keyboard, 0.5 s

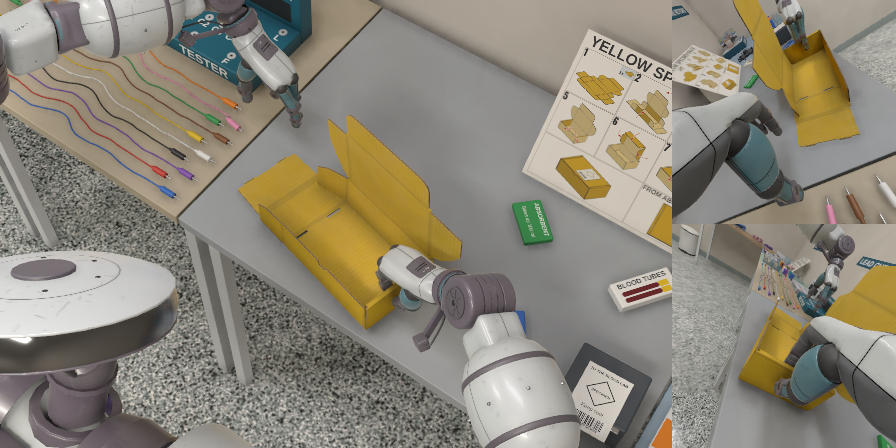R 98 1425 776, -12 98 17, -58 -21 79, 0, tips 22 45 153, 24 69 155, 9 56 78. L -123 1382 1152, -2 100 0, -85 -1 53, 61, tips 21 -2 153, 21 -113 155, 9 -54 93. Base. Camera 1483, 0 84 54, 100 0 0

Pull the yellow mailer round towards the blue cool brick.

R> d22 f6 w35 k2 q13 l2 L> d28 f28 s2 e2 j1 x1
